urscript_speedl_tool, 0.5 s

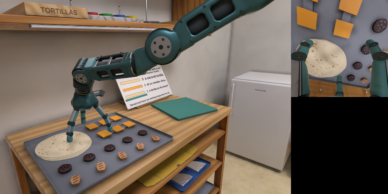R -228 320 667, 0 100 0, 49 0 -87, 148, tips 0 -84 153, 73 42 153, -73 42 153. Base. Camera 384, -1 28 96, 100 3 0

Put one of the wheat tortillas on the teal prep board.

speedl(in_tool([0.065, -0.046, 0.000, 0.00, 0.00, 0.12]), a=5)
rq_move(0)
set_thumb([0.000, 0.000, 0.000])
set_index([0.000, 0.000, 0.000])
set_middle([0.000, 0.000, 0.000])
set_base([0.000, 0.000, 0.156])
